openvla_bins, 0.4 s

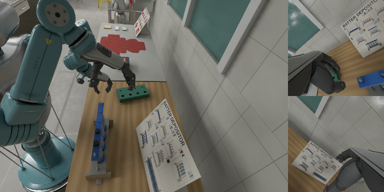R -101 -36 479, -11 71 69, 99 1 14, 96, tips 15 -12 123, 21 106 124, 4 106 125. L -223 -29 838, -11 72 68, -88 25 -40, 33, tips 15 -23 124, 23 -71 125, 7 -71 125. Base. Camera 856, 11 -72 -69

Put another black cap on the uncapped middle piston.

128 128 128 128 128 128 255 128 128 128 128 128 128 128 128 128 107 94 195 130 124 124 88 128 128 128 128 128 128 128 128 128 128 128 128
